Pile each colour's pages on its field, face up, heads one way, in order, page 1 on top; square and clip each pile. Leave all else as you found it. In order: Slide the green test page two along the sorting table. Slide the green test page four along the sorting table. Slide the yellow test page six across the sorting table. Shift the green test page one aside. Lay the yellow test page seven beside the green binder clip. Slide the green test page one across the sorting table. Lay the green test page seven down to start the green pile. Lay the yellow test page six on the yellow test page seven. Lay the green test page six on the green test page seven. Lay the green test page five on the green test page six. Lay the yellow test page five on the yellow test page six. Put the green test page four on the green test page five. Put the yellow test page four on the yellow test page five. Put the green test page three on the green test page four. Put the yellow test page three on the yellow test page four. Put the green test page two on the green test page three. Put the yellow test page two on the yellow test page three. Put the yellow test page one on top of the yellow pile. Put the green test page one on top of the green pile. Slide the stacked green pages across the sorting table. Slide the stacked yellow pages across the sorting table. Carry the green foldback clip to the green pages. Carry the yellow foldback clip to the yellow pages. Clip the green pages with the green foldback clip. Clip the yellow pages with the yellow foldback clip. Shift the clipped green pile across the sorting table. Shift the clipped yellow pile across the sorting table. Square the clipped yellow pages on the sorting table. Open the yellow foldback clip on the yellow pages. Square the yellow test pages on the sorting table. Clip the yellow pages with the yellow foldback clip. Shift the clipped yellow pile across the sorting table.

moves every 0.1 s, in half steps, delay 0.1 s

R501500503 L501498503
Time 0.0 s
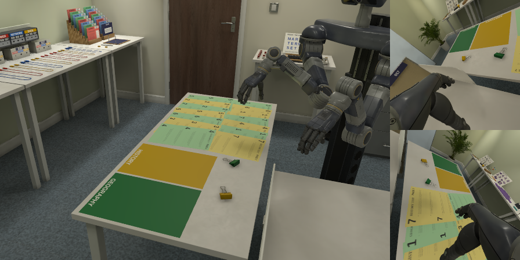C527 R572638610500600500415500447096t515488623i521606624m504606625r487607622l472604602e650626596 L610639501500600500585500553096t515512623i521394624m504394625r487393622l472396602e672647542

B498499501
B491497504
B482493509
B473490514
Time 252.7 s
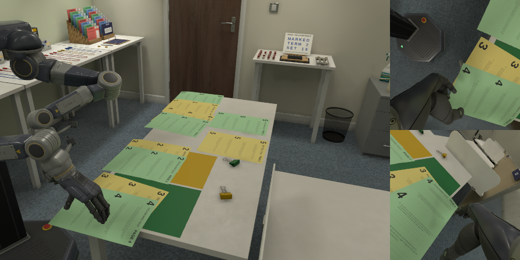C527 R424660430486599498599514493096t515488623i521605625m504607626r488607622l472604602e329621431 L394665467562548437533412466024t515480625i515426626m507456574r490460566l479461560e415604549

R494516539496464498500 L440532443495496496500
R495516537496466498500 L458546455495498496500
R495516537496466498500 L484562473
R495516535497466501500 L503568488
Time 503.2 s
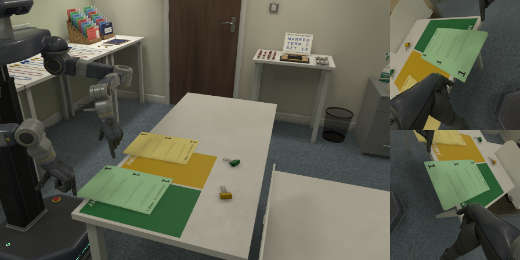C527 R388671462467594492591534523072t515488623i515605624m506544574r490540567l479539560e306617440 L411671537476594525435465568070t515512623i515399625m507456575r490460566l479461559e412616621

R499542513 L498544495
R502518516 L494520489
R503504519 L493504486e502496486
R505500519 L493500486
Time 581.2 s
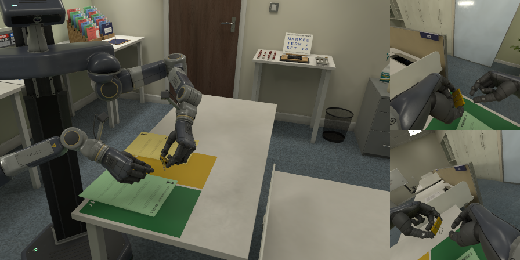C527 R466636453574551543550502413000t514537625i516557626m506543574r490541566l479539560e347639426 L481634461447579469450500587014t516476624i517432625m505464606r489455610l478458551e480590576

R457450479496498509500e480462471
R473468488e488476484
R491488496
hold
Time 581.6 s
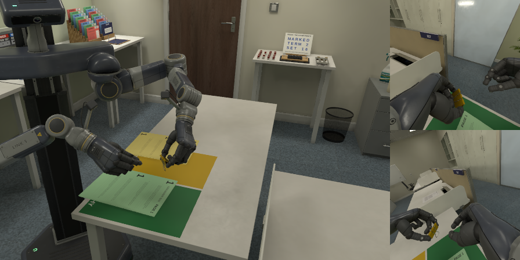C527 R459628449571556542550502414000t515537625i516557626m506543574r490541566l479539560e343631421 L481634461447579469450500587014t515477624i517432625m505464607r489455610l478458551e480590576

hold
hold
hold
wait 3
B497503506
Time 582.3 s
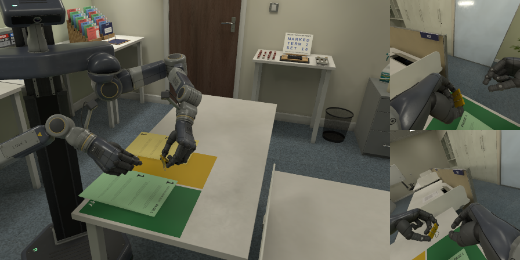C527 R459628449571556542550502414000t515537625i516557626m506543574r490541566l479539560e343631421 L481635461447579469450500587014t515477624i517432625m505464607r489455610l478458551e480590576

B493507516
R498498505 B487512528
B482516539
B477520549
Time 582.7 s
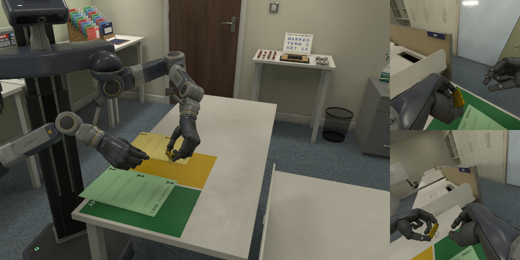C527 R465628460569556547556502417000t515537625i516557626m506543574r490541566l479539560e350631424 L486635473449579466445500584014t515477624i517432625m505464607r489455610l478458551e478590586

B474523557
B470526563
B467528569
B465529574
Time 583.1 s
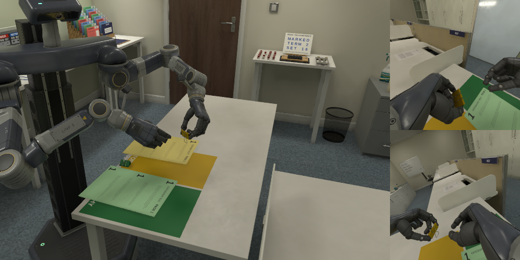C527 R479628497559556559570502428000t515537625i516557626m506543574r490541566l479539560e370631439 L497635514456579458431500572014t515477624i517432625m505464607r489455610l478458551e470590621

B464530576
B464530576
B465530574
B467529571
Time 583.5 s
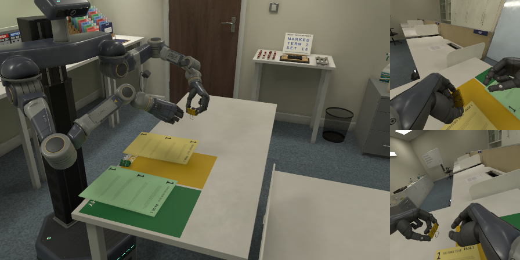C527 R486628547543556571585502447000t515537625i516557626m506543574r490541566l479539560e394631464 L500635567467579448416500554014t515477624i517432625m505464607r489455610l478458551e449590664

B469527566
B472524560
B476521552
B480517543
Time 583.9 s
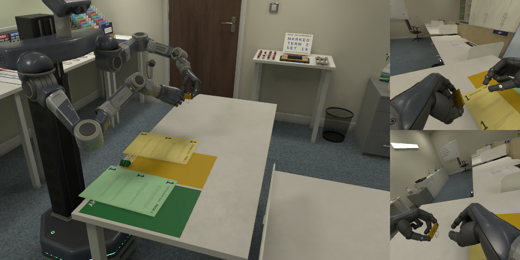C527 R483628589529556578593502464000t515537625i516557626m506543574r490541566l479539560e409631491 L492635612478579443407500536014t515477624i517432625m505464607r489455610l478458551e422590698

B485513533
B490509522
B496505510
hold
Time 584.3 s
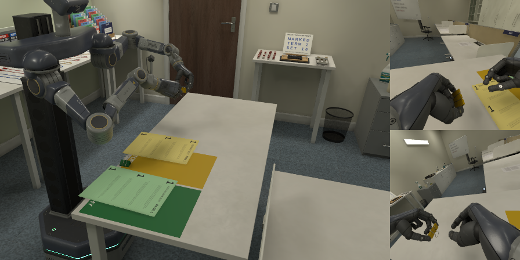C527 R479628607522556580596502473000t515537625i516557626m506543574r490541566l479539560e415631506 L486634631483579441404500528014t515477624i517432625m505464607r489455610l478458551e406590712

hold
hold
hold
hold
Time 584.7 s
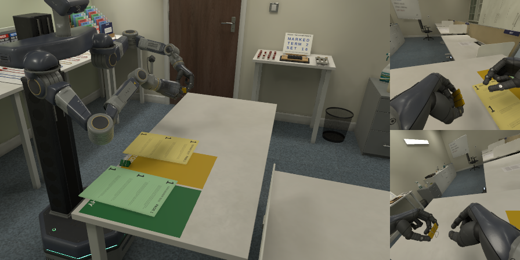C527 R479628607522556580596502473000t515537625i516557626m506543574r490541566l479539560e415631506 L486635630483579441404500528014t515477624i517432625m505464607r489455610l478458551e405590713

hold
hold
hold
R478498460493500501500 Lt500495500i499501500m500497491r501509485l501503508
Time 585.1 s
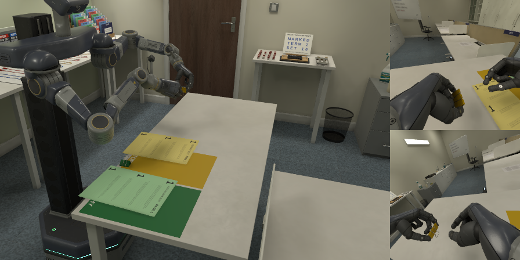C527 R479628607522556580596502473000t515537625i516557626m506543574r490541566l479539560e415631506 L486635631483579441404500528014t515477624i517432625m505464607r489455610l478458551e405590713

R464496427486500502500e471488446 Lt500489498i499506498m501494467r501506458l501502507
R471494446490500502500 Lt501482496i500513496m501495467r501503459l501501504e501520503
R488498482 Lt501486497i501513497m501495480l501499498e505544502
R498500499 Lm500499494r500498493e505556502
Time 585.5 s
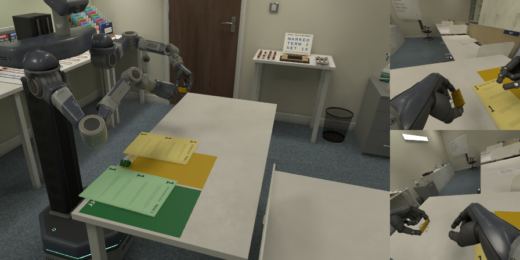C527 R474628597521561576596501472000t515537625i516557626m506543574r490541566l479539560e411630499 L486634631483579441404500528016t515476624i515430625m506459574r490461569l479460557e405592713

Re500500500 Lm500500497r500500497e504556500
R487498475495500502500 L485508489510498498500m500500497r500500497l500500498e505536498
R467496435488500503500 L465522469522498494500m500500497r500500497l500500498e502486501
R456494411483498503500 L453528457530496491500m500500497r500500497l500500498
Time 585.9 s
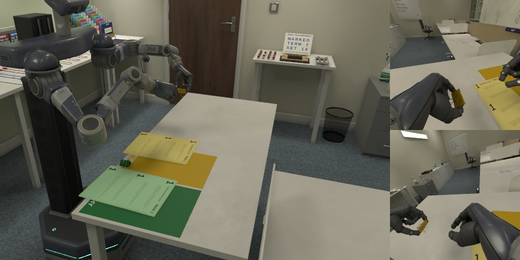C527 R473628593520564574596502472000t515537625i516557626m506543574r490541566l479539560e410629497 L484637630485582445404500527017t515476624i515431625m506458570r490460565l479460554e405602714

R454494405483498503500e444484438 L451530457535496491500
R457496409483500503500e443480442 L452534459534496493500m500500497r500500497l500499498
R459498410482500505500e440480447 L454536460532496492500m500500497e551456474
R458496412482500505500e436482452 L454536460532496492500r500500497e566490470
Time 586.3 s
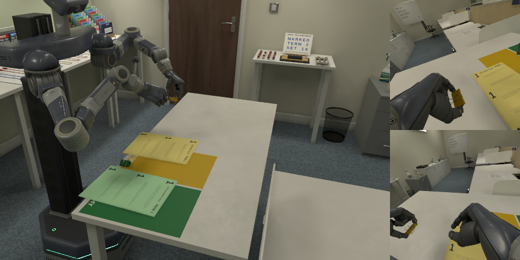C527 R463627572518573565596501472000t515537625i516557626m506543574r490541566l479539560e398626484 L474645621491594467403499524017t515476624i515431625m506458567r490460561l479459552e410586711

R456496411482498505500e432484457 L456536461532494492500t501483496i502515496m500499498r500500497l500499499e583512460
R456496411481498505500e428486460 L457534459532494492500t501481495i502517495e597514444
R457496409481500505500e427488468 L457534459532496492500t501478494i503520494m500499499r500499498e605510426
R457496409482500505500e424490473 L457534459535496491500t502476493i503521494m500499499r500499498e614510402
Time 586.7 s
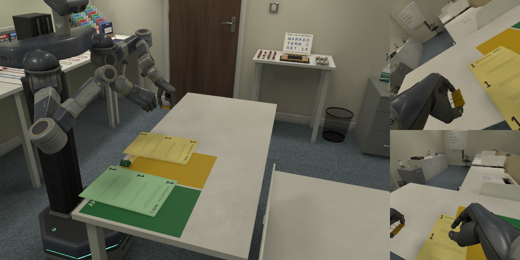C527 R454627552515582555596500473000t515537625i516557626m506543574r490541566l479539560e383622474 L465653613497600491402499521017t514476624i515431625m506457564r490460558l478458551e427586702

R458498412482500505500e423492477 L455536458535494491500t502473492i503524493m500498499e614508376
R458498412482500505500e424494484 L455536458532494492500t503472491i503525492r500499499e598508357
R458496412482498505500e424496488 L454536460532496492500
R458496412482498505500e426496494 L465526471525498493500r499499499
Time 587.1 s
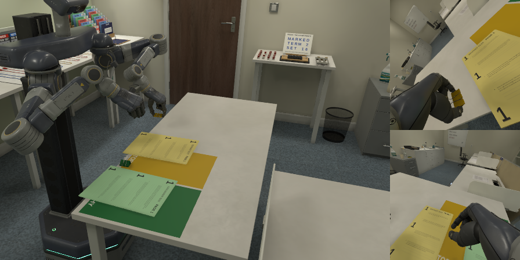C527 R445627531512589543596500472000t515537625i516557626m506543574r490541566l479539560e365621469 L456661605503599516401501517017t514475624i515431625m506455563r490459557l478458550e450588677

R458498412482500505500e431498498 L483510488t502481495i503518496m500500499r499499499
R468496438488500503500e452500500 Lt501483496i503515496
R486496478493500501500 L498500504500500500500t501487498i502512498r500498499
R498498499 L501500503t501487497
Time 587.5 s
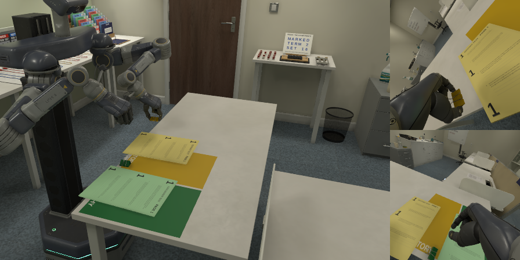C527 R437627514509594534596500473000t515537625i516557626m506543574r490541566l479539560e351620468 L452664602505597523401502516018t514475624i515431625m506455562r490458556l478458550e457590661

hold
hold
hold
L497498501
hold
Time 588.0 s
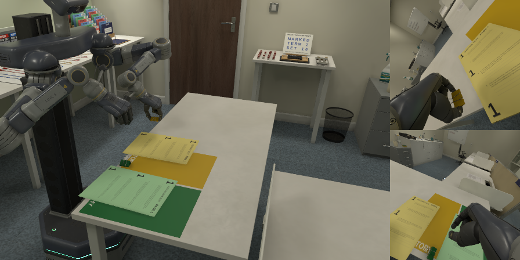C527 R438627514509594533596500473000t515537625i516557626m506543574r490541566l479539560e350620468 L453664602505597524401501516018t514476624i515430625m506455562r490457556l478458550e457590661

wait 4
L498500504
R501498503
L499500502
hold
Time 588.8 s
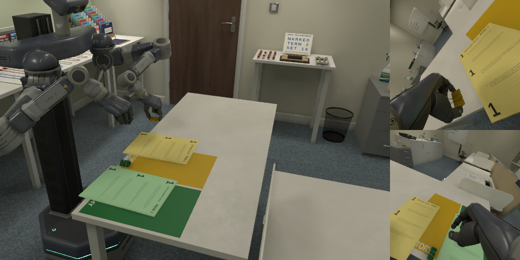C527 R438627514509594533596500473000t515537625i516557626m506543574r490541566l479539560e351620468 L453664603505597524401501516018t514476624i515430625m506455562r490457556l478458550e457590662

R497500503
L499518502500502500500
L498546504501504503500
L498556504501506503500
L498548504e503522493
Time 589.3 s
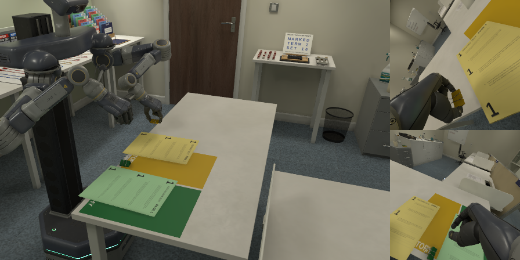C527 R438627515509594533596500473000t515537625i516557626m506543574r490541566l479539560e351620468 L453669603505597524402500518018t514476624i515430625m506455562r490457556l478458550e457593661

L498536504
L497528501
L497518501
L497510501
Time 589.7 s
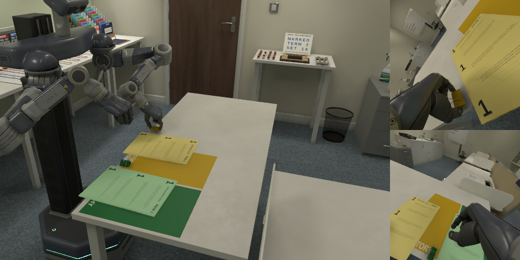C527 R438627515509594533596500473000t515537625i516557626m506543574r490541566l479539560e351620468 L453678603505597524402500520018t514476624i515430625m506455562r490457556l478458550e458598660

Lt502484496i502515496
Lt502482495i502517495
Lt502480495i503519495
R499498502 Lt501490498i501509498
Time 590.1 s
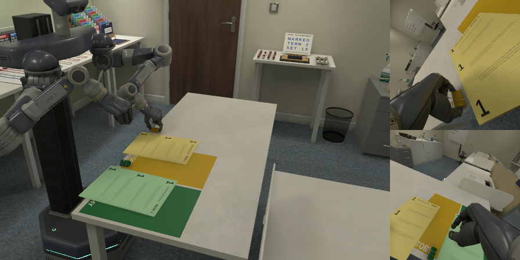C527 R438627515509594533596500473000t515537625i516557626m506543574r490541566l479539560e351620468 L453679603505597524402500520017t513475624i515431625m506455562r490457556l478458550e458599659

Lt500501500i500499500
Lt500502500i500498500
Lt500503500i500497500
Lt500503500i500496501
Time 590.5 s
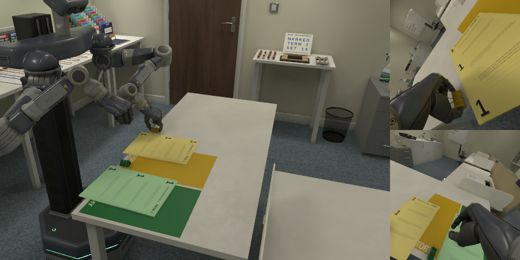C527 R438627515509594533596500473000t515537625i516557626m506543574r490541566l479539560e351620468 L453679603505597524402500520020t513478624i515430625m506455562r490457556l478458550e458599659

Lt501508500i500490501m500501503r500502502l500501502
Lt502515499i501483500m500501506r500501504l500501503
L501500503t502511500i501482500r500502507l501502506
Lt501505500i501485499m500500506l500501504
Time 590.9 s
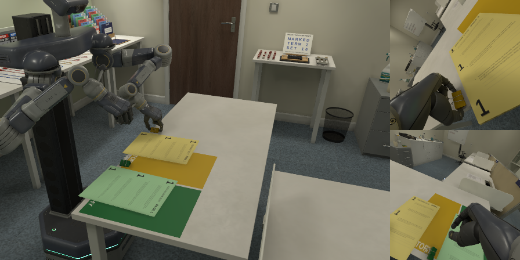C527 R438627515509594533596500473000t515537625i516557626m506543574r490541566l479539560e351620468 L452679603505597524402500520032t514486624i515422626m506456565r490458557l478459552e458599660

Lm500500506r500500504
Lm500500505r500500502l500500502
Li499506500m500500503r500500502
Li499508501m500500502
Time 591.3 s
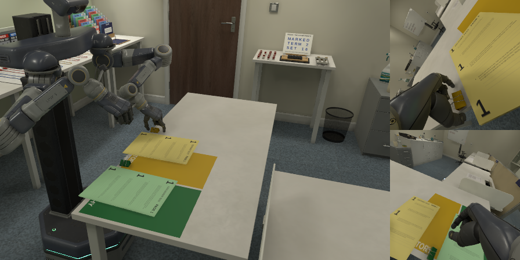C527 R438627515509594533596500473000t515537625i516557626m506543574r490541566l479539560e351620468 L453679603505597524402500519044t515491624i516407625m506457573r490459563l478460556e458599660

Lr500500502l500500502
Lr500501501
Li500502500r500501501
L497494501l501501501
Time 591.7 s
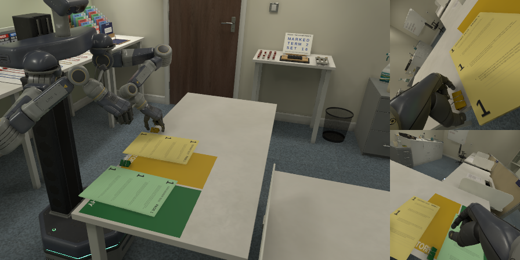C527 R438627515509594533596500473000t515537625i516557626m506543574r490541566l479539560e351620468 L453679603505597524402500519040t515491624i515414626m506457574r490459566l478460559e458599660

L497484501i501502500
L499468502
L499450502i501500500e495466511
L499436502e493456512
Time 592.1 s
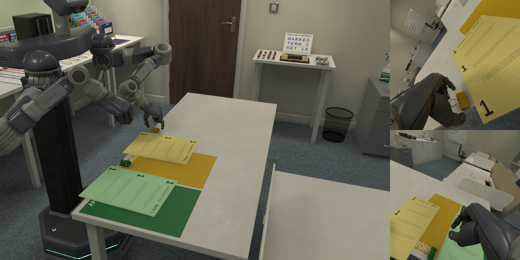C527 R438627515509594533596500473000t515537625i516557626m506543574r490541566l479539560e351620468 L453674603505597524402500519039t515490624i515416625m506457574r490460566l479461560e458597661

L499430502i499499500e491456520
L497448501i499500500e493470512
L497478501
L499496502
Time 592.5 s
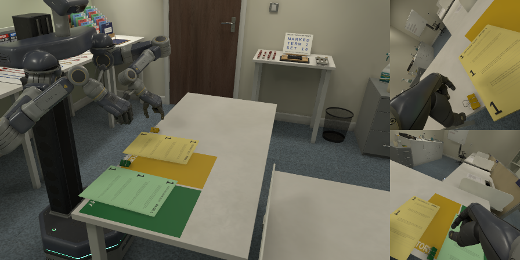C527 R438627515509594533596500473000t515537625i516557626m506543574r490541566l479539560e351620468 L453661603505597524402500520039t515490624i515416625m506457574r490460566l479461560e456588664

hold
hold
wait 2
B499499500
B496495500
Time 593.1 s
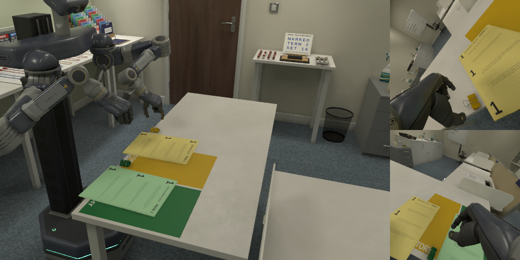C527 R438627515509594533596500473000t515537625i516557626m506543574r490541566l479539560e351620468 L453661603505597524402500519039t515490624i515416625m506457574r490460566l479461560e456588664

B490487500
B482478500
B475469499
B469462499
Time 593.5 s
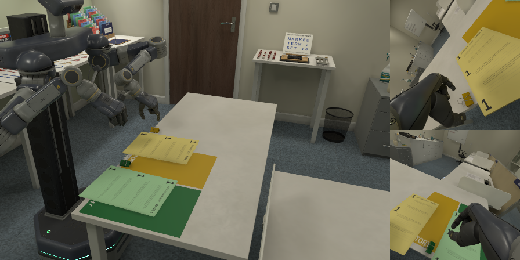C527 R431627510509594533596500473000t515537625i516557626m506543574r490541566l479539560e345620464 L446662598505597524402500519039t515490624i515416625m506457574r490460566l479461560e450588660

B465457499
B463454499
B461452499
B460451500
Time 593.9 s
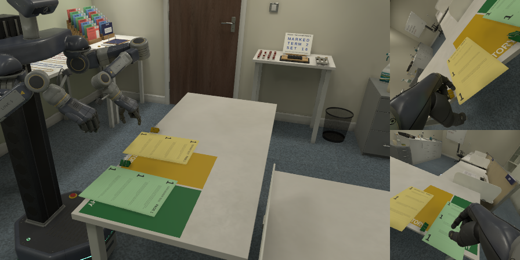C527 R409627495510594533596500472000t515537625i516557626m506543574r490541566l479539560e325620451 L425661583505597524402500520039t515490624i515416625m506457574r490460566l479461560e431588646

B460451500
B462453499
B465457499
B470463499
